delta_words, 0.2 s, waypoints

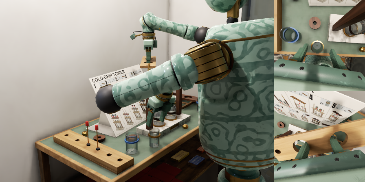R 58 259 1460, 0 100 1, 7 -1 100, 57. L 72 447 1103, -22 94 25, 76 0 65, 68. Base. Camera 564, 0 27 96, 100 2 0

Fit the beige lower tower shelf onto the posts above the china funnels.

R left 11 up 25 near 34 cw 10 close 10 L right 0 tipaway 0 B500500500
